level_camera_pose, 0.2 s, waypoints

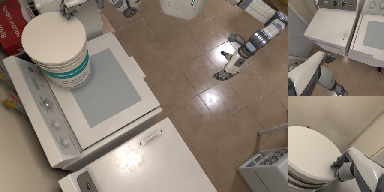R -289 853 731, -38 91 -14, -85 -41 -33, 0, tips 11 44 120, 23 48 125, 3 55 127, -12 51 122, -27 53 110. L 446 831 491, -15 86 48, 19 -46 87, 96, tips 15 12 123, 21 -106 124, 4 -106 125, -13 -107 122, -28 -104 102. Camera 2167, 9 93 35, 99 -10 0
R428713433462591486415459467000t500500500i500500500m500500500r500500500l500500500 L611708373485586548519454587096t500500500i500500500m500500500r500500500l500500500

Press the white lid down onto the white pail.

R430707431465592486414462467028t502477504i500521502m501516501r500518501l498520501 L611708373484586548518455587096
